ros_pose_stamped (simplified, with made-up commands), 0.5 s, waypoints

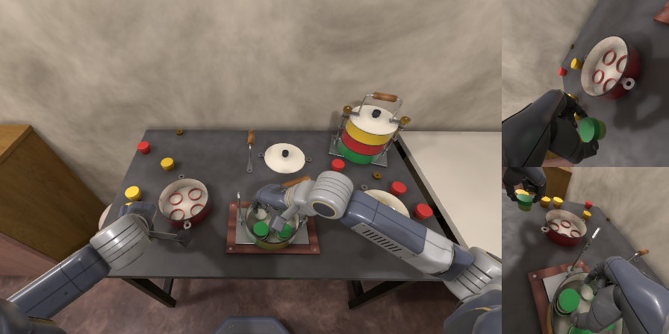R 393 -34 863, -11 13 -99, 77 64 0, 34, tips 15 12 125, 15 80 125, 6 43 73, -10 40 62, -22 40 57. L 362 278 851, -3 34 -94, -100 -8 0, 22, tips 15 -20 124, 15 -71 125, 6 -44 71, -10 -40 63, -21 -40 57. Base. Head 0 50. Camera 108 1 1416, 64 0 -77, 0 -100 0
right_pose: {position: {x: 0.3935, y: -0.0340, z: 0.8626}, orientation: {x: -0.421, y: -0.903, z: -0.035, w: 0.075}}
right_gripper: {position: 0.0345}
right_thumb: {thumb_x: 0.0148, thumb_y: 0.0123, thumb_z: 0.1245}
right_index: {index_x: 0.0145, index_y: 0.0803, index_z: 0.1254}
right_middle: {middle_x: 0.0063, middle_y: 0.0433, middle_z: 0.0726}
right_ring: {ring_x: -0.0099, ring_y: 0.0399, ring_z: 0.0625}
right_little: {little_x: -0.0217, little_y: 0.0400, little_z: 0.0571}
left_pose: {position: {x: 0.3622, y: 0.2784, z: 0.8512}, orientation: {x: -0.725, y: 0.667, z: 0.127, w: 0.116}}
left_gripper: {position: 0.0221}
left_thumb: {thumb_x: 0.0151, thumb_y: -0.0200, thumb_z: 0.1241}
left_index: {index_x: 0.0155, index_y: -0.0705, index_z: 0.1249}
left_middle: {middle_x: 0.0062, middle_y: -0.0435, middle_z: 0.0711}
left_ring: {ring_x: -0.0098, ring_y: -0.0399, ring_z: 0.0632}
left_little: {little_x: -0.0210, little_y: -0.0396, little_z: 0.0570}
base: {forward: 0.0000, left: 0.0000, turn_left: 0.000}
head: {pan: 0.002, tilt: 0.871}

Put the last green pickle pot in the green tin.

right_pose: {position: {x: 0.4930, y: -0.0984, z: 0.8874}, orientation: {x: -0.442, y: -0.896, z: -0.012, w: 0.030}}
right_gripper: {position: 0.0349}
right_thumb: {thumb_x: 0.0149, thumb_y: 0.0124, thumb_z: 0.1245}
right_index: {index_x: 0.0145, index_y: 0.0804, index_z: 0.1253}
right_middle: {middle_x: 0.0063, middle_y: 0.0437, middle_z: 0.0743}
right_ring: {ring_x: -0.0098, ring_y: 0.0399, ring_z: 0.0659}
right_little: {little_x: -0.0209, little_y: 0.0391, little_z: 0.0587}
left_pose: {position: {x: 0.4107, y: 0.1877, z: 0.9248}, orientation: {x: -0.618, y: 0.767, z: 0.111, w: 0.133}}
left_gripper: {position: 0.0067}
left_thumb: {thumb_x: 0.0161, thumb_y: -0.0350, thumb_z: 0.1211}
left_index: {index_x: 0.0171, index_y: -0.0563, index_z: 0.1223}
left_middle: {middle_x: 0.0063, middle_y: -0.0436, middle_z: 0.0660}
left_ring: {ring_x: -0.0097, ring_y: -0.0398, ring_z: 0.0585}
left_little: {little_x: -0.0209, little_y: -0.0396, little_z: 0.0542}
base: {forward: -0.0002, left: -0.0001, turn_left: 0.000}
head: {pan: 0.001, tilt: 0.871}
